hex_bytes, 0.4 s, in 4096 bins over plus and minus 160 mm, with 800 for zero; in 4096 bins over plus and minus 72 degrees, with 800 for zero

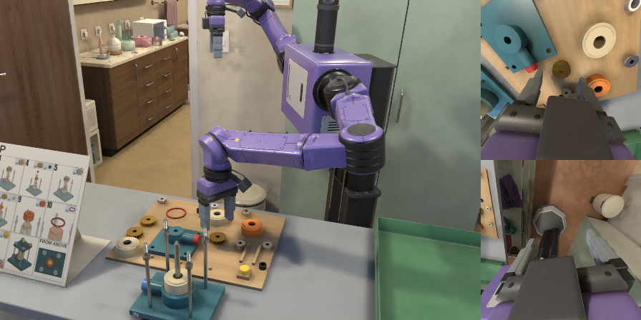R -79 277 1538, 0 100 0, -18 0 98, 94. L -44 602 961, 0 100 0, 77 0 64, 67. Base. Camera 676, 1 41 91, 100 -3 0

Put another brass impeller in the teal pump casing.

8008008008008008000007F58109508008008006D3800800800
